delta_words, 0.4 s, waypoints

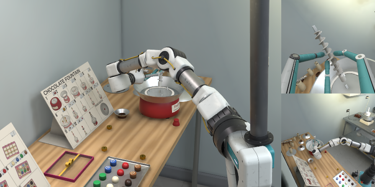R 93 830 2135, 68 1 74, 39 84 -37, 27, tips 0 -19 198, 21 13 200, -15 6 198. Base. Camera 1078, 0 42 91, 100 0 0

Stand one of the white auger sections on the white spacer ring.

R left 3 down 17 away 1 ccw 1 close 15t500506499i487492496m507501499 B500500500
